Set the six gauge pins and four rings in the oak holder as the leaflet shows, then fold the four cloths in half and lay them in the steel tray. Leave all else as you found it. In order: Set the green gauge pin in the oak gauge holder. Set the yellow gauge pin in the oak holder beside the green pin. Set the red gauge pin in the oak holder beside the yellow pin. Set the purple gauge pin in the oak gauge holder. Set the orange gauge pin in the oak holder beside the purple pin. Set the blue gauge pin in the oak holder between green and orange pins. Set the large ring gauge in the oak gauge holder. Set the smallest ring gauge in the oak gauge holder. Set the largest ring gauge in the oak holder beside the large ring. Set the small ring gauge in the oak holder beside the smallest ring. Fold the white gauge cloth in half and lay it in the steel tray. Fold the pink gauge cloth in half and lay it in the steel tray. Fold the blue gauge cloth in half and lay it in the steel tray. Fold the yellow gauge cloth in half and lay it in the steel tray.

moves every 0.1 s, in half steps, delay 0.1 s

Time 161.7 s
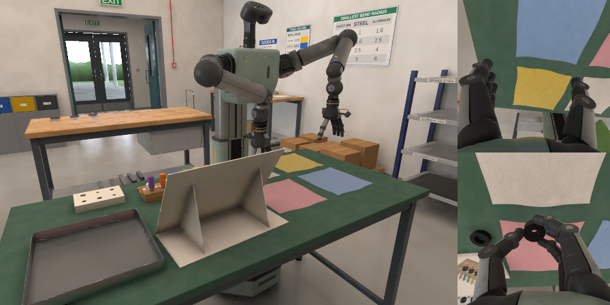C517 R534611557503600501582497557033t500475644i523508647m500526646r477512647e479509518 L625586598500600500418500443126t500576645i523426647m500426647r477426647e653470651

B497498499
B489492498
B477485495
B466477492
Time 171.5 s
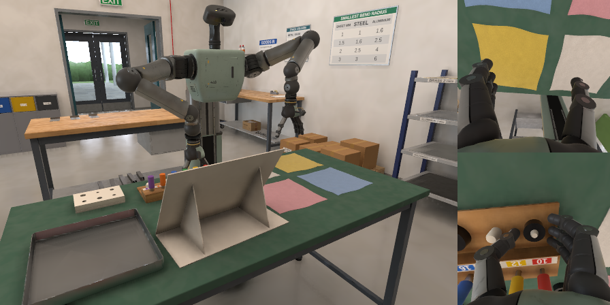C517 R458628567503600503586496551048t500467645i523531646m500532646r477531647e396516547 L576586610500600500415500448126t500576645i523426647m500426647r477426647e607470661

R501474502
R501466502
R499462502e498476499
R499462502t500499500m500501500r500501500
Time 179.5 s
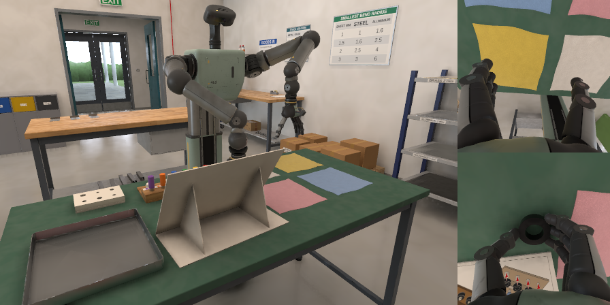C517 R508630520502600501586498551050t500467645i523526647m500534647r477526647e448517542 L576586610500600500415500448126t500576645i523426647m500426647r477426647e607470661

R499472502
R499462502
R498458501
R496458501
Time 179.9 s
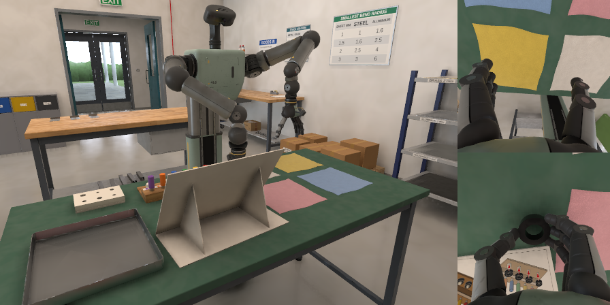C517 R508624520502600501586498551050t500467645i523526647m500534647r477526647e447514541 L576586610500600500415500448126t500576645i523426647m500426647r477426647e607470661

R495458504
R489458505
R479454506
R469450509
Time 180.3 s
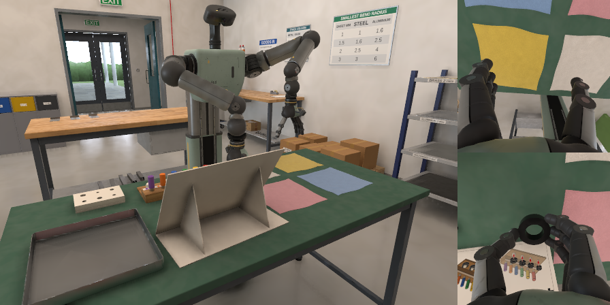C517 R507616520502600501586498551050t500467645i523526647m500534647r477526647e443509540 L576586610500600500415500448126t500576645i523426647m500426647r477426647e608470661

R460450511
R452452515e453468496 Le498502494
R445456518e444470499
R440462517e440480502
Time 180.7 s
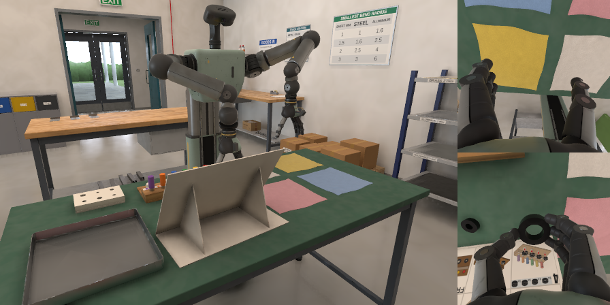C517 R497605523503600500586498551050t500467645i523526647m500534647r477526647e433503539 L576586610500600500415500448126t500576645i523426647m500426647r477426647e608470661

R435472518e439482505
R429480520
R422492520
R419496521
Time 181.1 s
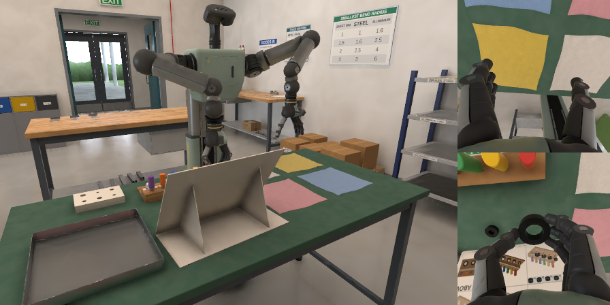C517 R483600527503600501586497551050t500467645i523526647m500534647r477526647e418498540 L576586610500600500415500448126t500576645i523426647m500426647r477426647e608470661

R419496521
R418498519
R416498519
R414498520
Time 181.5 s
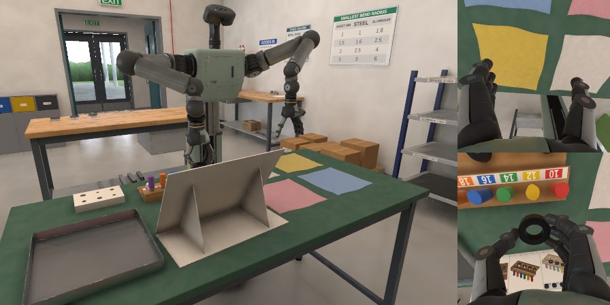C517 R465600531503600501586497551050t500467645i523526647m500534647r477526647e400499545 L576586610500600500415500448126t500576645i523426647m500426647r477426647e608470661

R414498520
R416498517
R419498514
R421498514
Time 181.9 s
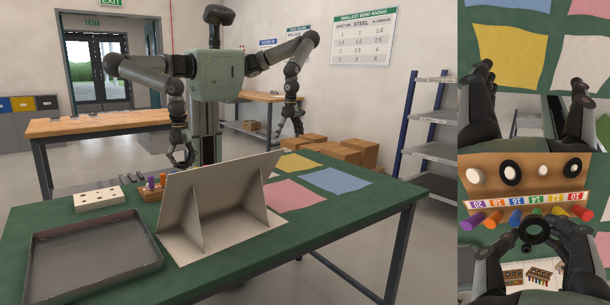C517 R446601535503600501586497551050t500467645i523526647m500534647r477526647e382501554 L576586610500600500415500448126t500576645i523426647m500426647r477426647e608470661

R424498511498500501500
R427498508
R433496506
R438498503
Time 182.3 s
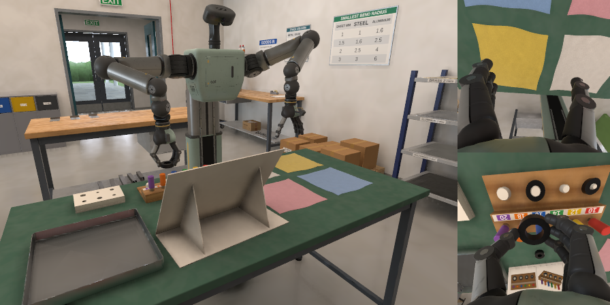C517 R429601536503600501586497551050t500467645i523526647m500534647r477526647e368504566 L576586610500600500415500448126t500576645i523426647m500426647r477426647e608470661

R444502501
R449506504
R452512505
R456516506
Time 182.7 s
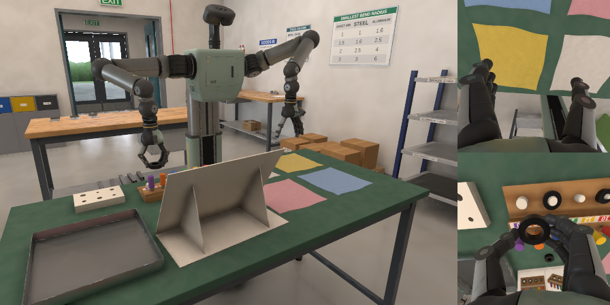C517 R417602537503600501586497551050t500467645i523526647m500534647r477526647e360506575 L576586610500600500415500448126t500576645i523426647m500426647r477426647e608470661

R464520506
R473524508
R481524505
R489524505
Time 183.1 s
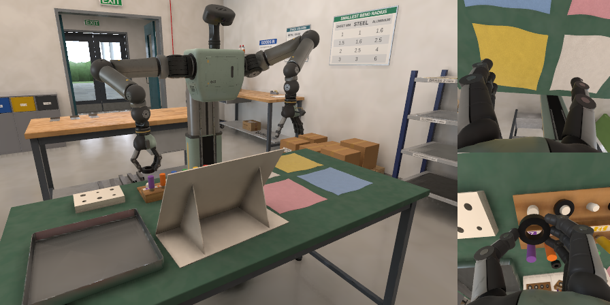C517 R409608537503600501586497551050t500467645i523526647m500534647r477526647e357507580 L576586610500600500415500448126t500576645i523426647m500426647r477426647e608470661

R495522505
R499518504
R501512502
R502506501
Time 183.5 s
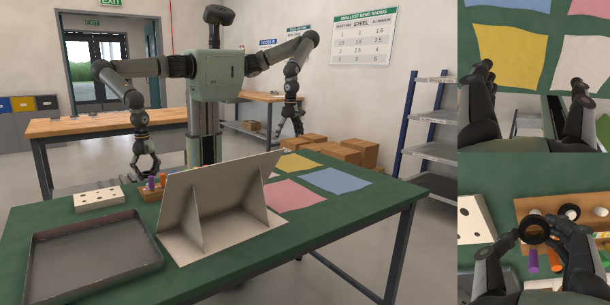C517 R408613538503600501586497551050t500467645i523526647m500534647r477526647e357507580 L576586610500600500415500448126t500576645i523426647m500426647r477426647e608470661

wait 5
R501496504
hold
hold
R503500503
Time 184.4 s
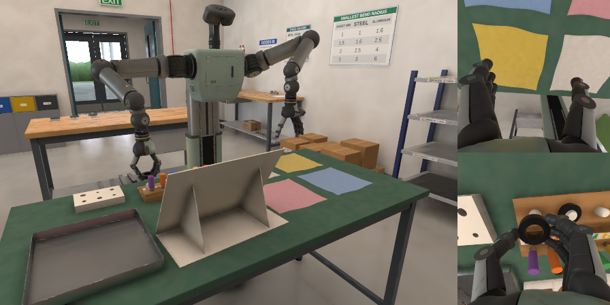C517 R409614538503600501586497551050t500467645i523526647m500534647r477526647e357507579 L576586610500600500415500448126t500576645i523426647m500426647r477426647e608470661

R503504503
R501510504
R502514506
R504516505
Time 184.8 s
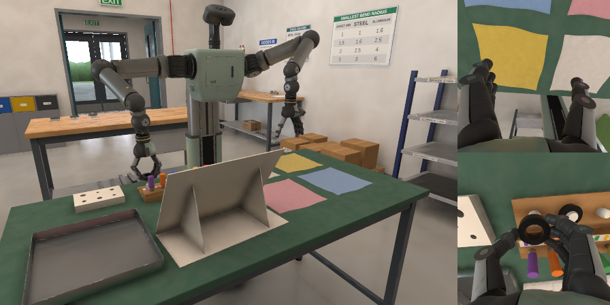C517 R409616538503600501586497551050t500467645i523526647m500534647r477526647e358507579 L576586610500600500415500448126t500576645i523426647m500426647r477426647e608470661

R503516503
R504516505
R504514505
R503510503
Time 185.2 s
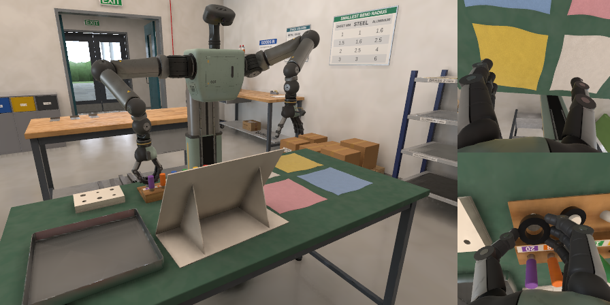C517 R410620539503600501586497551050t500467645i523526647m500534647r477526647e359508577 L576586610500600500415500448126t500576645i523426647m500426647r477426647e608470661

R501506504
hold
hold
hold
R501498502
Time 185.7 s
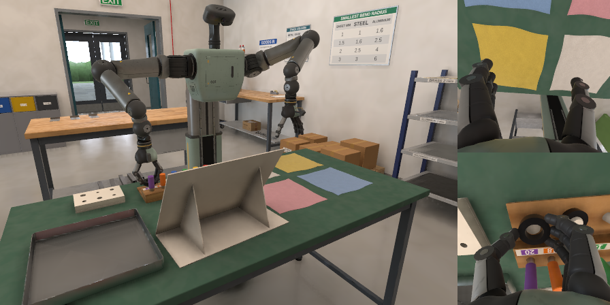C517 R409622539503600501586497551050t500467645i523526647m500534647r477526647e360508576 L576586610500600500415500448126t500576645i523426647m500426647r477426647e608470661

hold
R501500502
R501502502
R499502502
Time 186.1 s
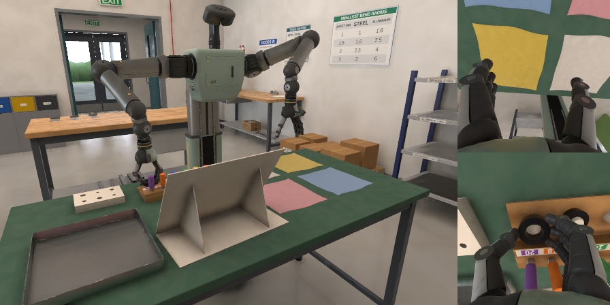C517 R409623539503600501586497551050t500467645i523526647m500534647r477526647e360508576 L576586610500600500415500448126t500576645i523426647m500426647r477426647e608470661

R501504502
R501504502
R501504502
R501506502
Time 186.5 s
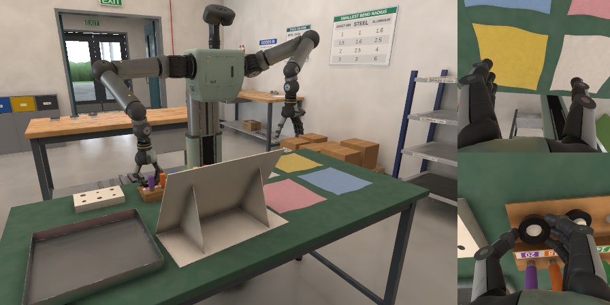C517 R409624539503600501586497551050t500467645i523526647m500534647r477526647e360508575 L576586610500600500415500448126t500576645i523426647m500426647r477426647e608470661

R501506502
R501506502
R501508504
R501508504
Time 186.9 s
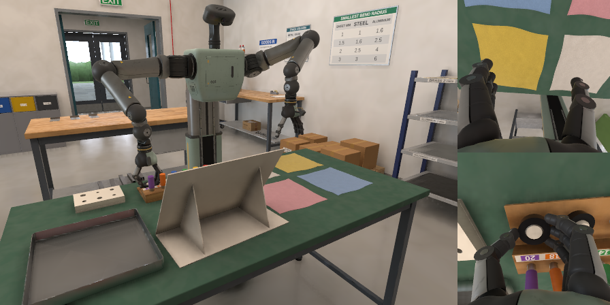C517 R409626539503600501586497551050t500467645i523526647m500534647r477526647e361508574 L576586610500600500415500448126t500576645i523426647m500426647r477426647e608470661

R501506502
R502504501
R501502502
R501502502
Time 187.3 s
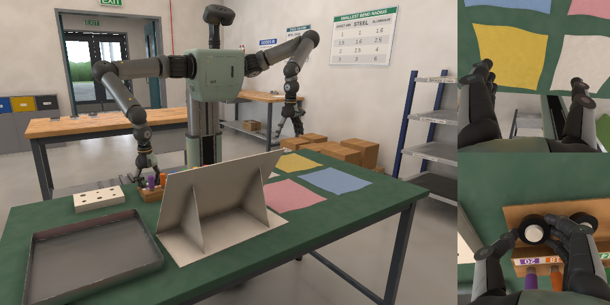C517 R409628539503600501586497551049t500467645i523526647m500534646r477526647e362509573 L576586610500600500415500448126t500576645i523426647m500426647r477426647e608470661

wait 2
R501498502
Rt500508498i500495499m500496499r500496499
Rt500503500i500498500m500499500r500498500
Rt500499500i500501500m500501500r500501500
hold
Rt500499500i500501500m500501500r500501500
Ri500501500m500501500r500501500
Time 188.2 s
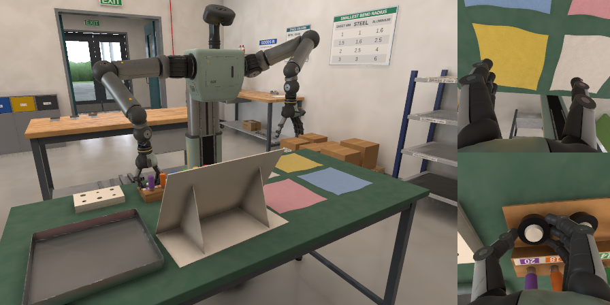C517 R409628539503600501586497551053t500465645i523528647m500535646r477527647e362509573 L576586610500600500415500448126t500576645i523426647m500426647r477426647e608470661

Rt500497500i500503500m500503500r500503500
Rt500493500i500510500m500507500r500509500
Rt500492500i500512500m500507500r500512500
Rt500495500i500509500m500504500
Rt500499500m500501500
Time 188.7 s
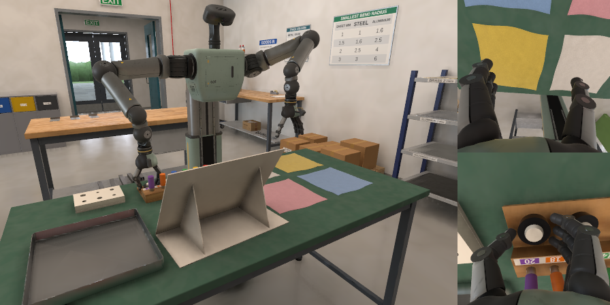C517 R409628539503600501586497551066t500458645i523538647m500542646r477537647e362509573 L576586610500600500415500448126t500576645i523426647m500426647r477426647e608470661

Rm500499500
Rm500498500
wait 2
R501490504m500499500
R501482504
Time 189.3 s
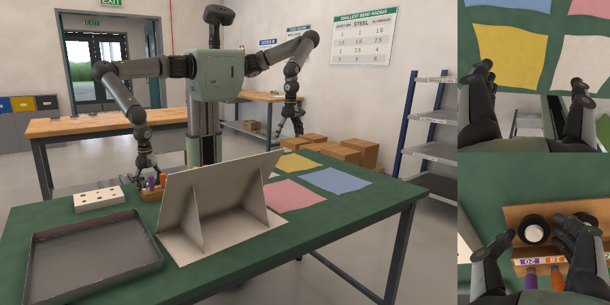C517 R409628539503600501586497551064t500459645i523539647m500540646r477539647e362509573 L576586610500600500415500448126t500576645i523426647m500426647r477426647e608470661

R501474502
R501466502
R501460502
R501460502
